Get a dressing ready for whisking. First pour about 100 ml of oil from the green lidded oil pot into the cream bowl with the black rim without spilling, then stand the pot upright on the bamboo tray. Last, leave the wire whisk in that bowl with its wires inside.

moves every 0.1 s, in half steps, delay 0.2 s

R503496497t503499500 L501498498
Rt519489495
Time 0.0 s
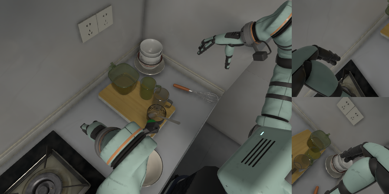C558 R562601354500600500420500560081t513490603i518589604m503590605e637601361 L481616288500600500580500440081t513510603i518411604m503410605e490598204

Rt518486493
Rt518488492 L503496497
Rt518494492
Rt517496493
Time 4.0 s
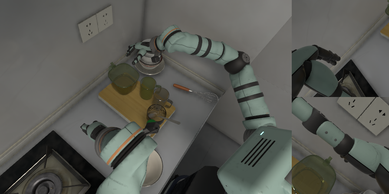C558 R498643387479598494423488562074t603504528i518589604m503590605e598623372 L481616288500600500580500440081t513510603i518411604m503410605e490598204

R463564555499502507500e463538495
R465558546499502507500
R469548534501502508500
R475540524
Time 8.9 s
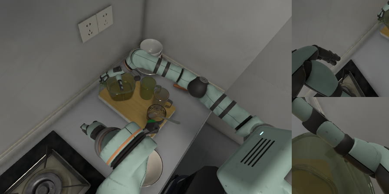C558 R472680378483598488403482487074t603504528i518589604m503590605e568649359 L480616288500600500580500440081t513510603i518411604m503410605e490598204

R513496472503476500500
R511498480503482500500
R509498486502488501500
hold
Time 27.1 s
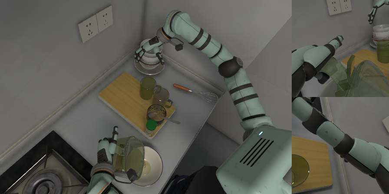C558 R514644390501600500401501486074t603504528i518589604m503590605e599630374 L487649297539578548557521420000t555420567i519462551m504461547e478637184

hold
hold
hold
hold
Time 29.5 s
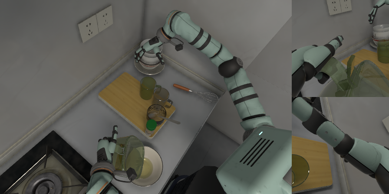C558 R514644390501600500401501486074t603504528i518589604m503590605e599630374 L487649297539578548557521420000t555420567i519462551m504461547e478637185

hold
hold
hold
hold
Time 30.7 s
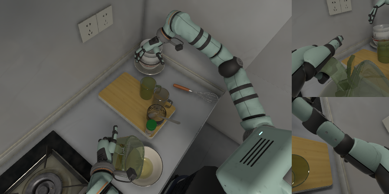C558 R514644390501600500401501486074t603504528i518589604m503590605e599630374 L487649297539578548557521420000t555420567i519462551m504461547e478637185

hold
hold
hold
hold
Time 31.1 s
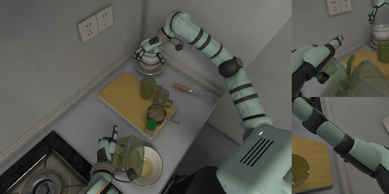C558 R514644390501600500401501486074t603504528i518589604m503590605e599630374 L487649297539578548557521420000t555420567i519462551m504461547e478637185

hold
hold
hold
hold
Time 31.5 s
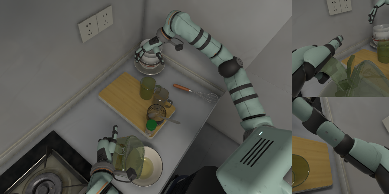C558 R514644390501600500401501486074t603504528i518589604m503590605e599630374 L487649297539578548557521420000t555420567i519462551m504461547e478637185

hold
hold
hold
hold
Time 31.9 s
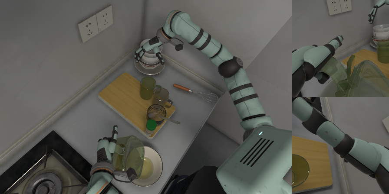C558 R514644390501600500401501486074t603504528i518589604m503590605e599630374 L487649297539578548557521420000t555420567i519462551m504461547e478637185

hold
hold
hold
hold
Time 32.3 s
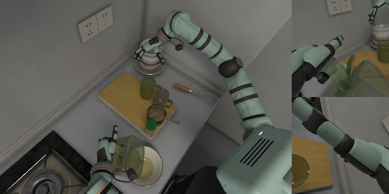C558 R514644390501600500401501486074t603504528i518589604m503590605e599630374 L487649297539578548557521420000t555420567i519462551m504461547e478637185

hold
hold
hold
hold
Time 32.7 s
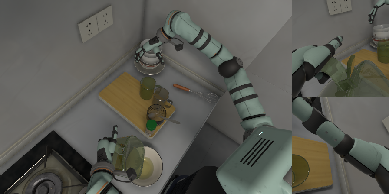C558 R514644390501600500401501486074t603504528i518589604m503590605e599630374 L487649297539578548557521420000t555420567i519462551m504461547e478637185

hold
hold
hold
hold
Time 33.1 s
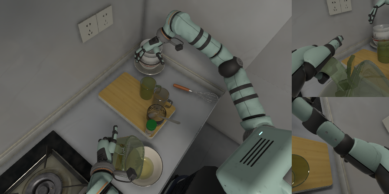C558 R514644390501600500401501486074t603504528i518589604m503590605e599630374 L487649297539578548557521420000t555420567i519462551m504461547e478637185

L503494497499500502500
L504494498499500504500
L505494497499498504500
L507496498499498504500
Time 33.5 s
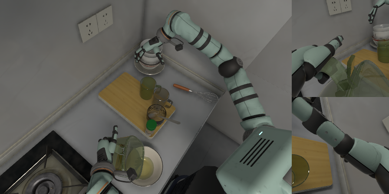C558 R514644390501600500401501486074t603504528i518589604m503590605e599630374 L487649297538579548556522420000t555420567i519462551m504461547e478637185

L507496498498498506500
L507494498496498507500
L507494498498496509500
L507494498499496507500
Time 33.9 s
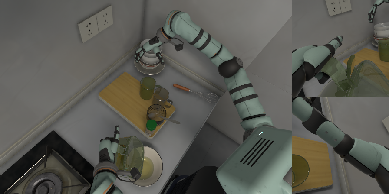C558 R514644390501600500401501486074t603504528i518589604m503590605e599630374 L488649297533581548557523421000t555420567i519462551m504461547e478636185

L505494497498498506500
L505494497499498504500
L505496497499498504500
L504496498
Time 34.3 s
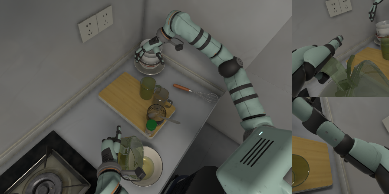C558 R514644390501600500401501486074t603504528i518589604m503590605e599630374 L488649297528583548557525422000t555420567i519462551m504461547e478635186

hold
hold
hold
hold
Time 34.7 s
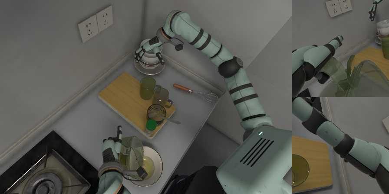C558 R514644390501600500401501486074t603504528i518589604m503590605e599630374 L489649297527584548557526422000t555420567i519462551m504461547e478635186

hold
hold
hold
hold
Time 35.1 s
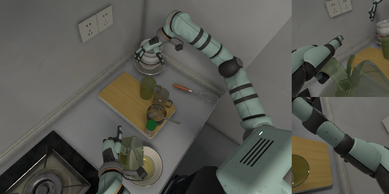C558 R514644390501600500401501486074t603504528i518589604m503590605e599630374 L489649297527584548557526422000t555420567i519462551m504461547e478635186

hold
hold
hold
hold
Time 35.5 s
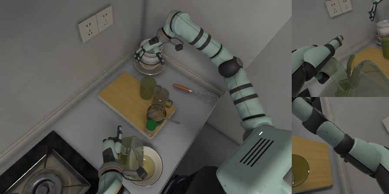C558 R514644390501600500401501486074t603504528i518589604m503590605e599630374 L489649297527584548557526422000t555420567i519462551m504461547e478635186

hold
hold
hold
hold
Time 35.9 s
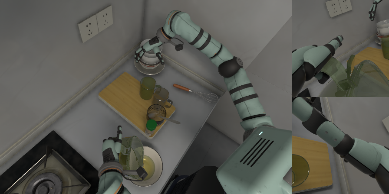C558 R514644390501600500401501486074t603504528i518589604m503590605e599630374 L489649297527584548557526422000t555420567i519462551m504461547e478635186

hold
hold
hold
hold
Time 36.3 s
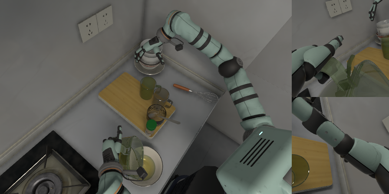C558 R514644390501600500401501486074t603504528i518589604m503590605e599630374 L489649297527584548557526422000t555420567i519462551m504461547e478635186

hold
hold
hold
hold
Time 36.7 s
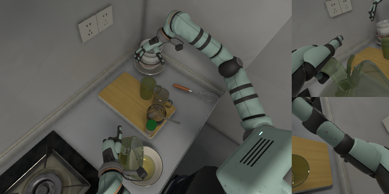C558 R514644390501600500401501486074t603504528i518589604m503590605e599630374 L489649297527584548557526422000t555420567i519462551m504461547e478635186

hold
hold
hold
hold
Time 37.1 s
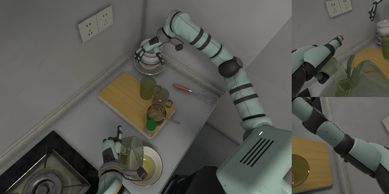C558 R514644390501600500401501486074t603504528i518589604m503590605e599630374 L489649297527584548557526422000t555420567i519462551m504461547e478635186

hold
hold
hold
hold
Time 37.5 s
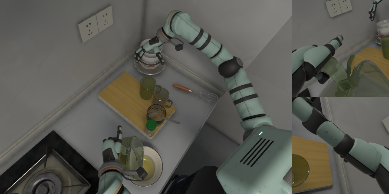C558 R514644390501600500401501486074t603504528i518589604m503590605e599630374 L489649297527584548557526422000t555420567i519462551m504461547e478635186

hold
hold
hold
hold
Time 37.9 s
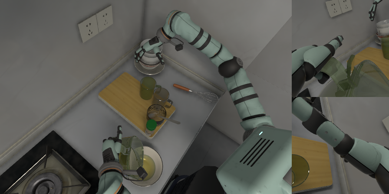C558 R514644390501600500401501486074t603504528i518589604m503590605e599630374 L489649297527584548557526422000t555420567i519462551m504461547e478635186

hold
hold
hold
hold
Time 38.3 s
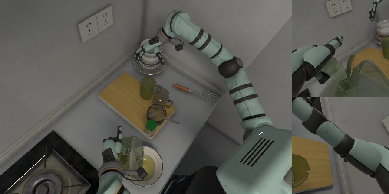C558 R514644390501600500401501486074t603504528i518589604m503590605e599630374 L489649297527584548557526422000t555420567i519462551m504461547e478635186

hold
hold
hold
hold
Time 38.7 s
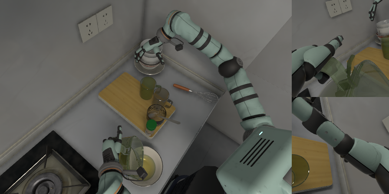C558 R514644390501600500401501486074t603504528i518589604m503590605e599630374 L489649297527584548557526422000t555420567i519462551m504461547e478635186

hold
hold
hold
hold
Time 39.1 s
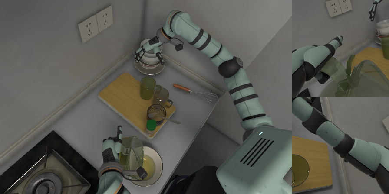C558 R514644390501600500401501486074t603504528i518589604m503590605e599630374 L489649297527584548557526422000t555420567i519462551m504461547e478635186

hold
hold
hold
hold
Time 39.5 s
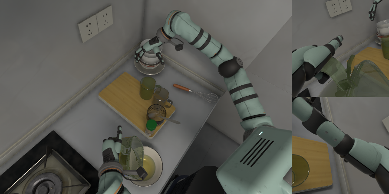C558 R514644390501600500401501486074t603504528i518589604m503590605e599630374 L489649297527584548557526422000t555420567i519462551m504461547e478635186

hold
hold
hold
hold
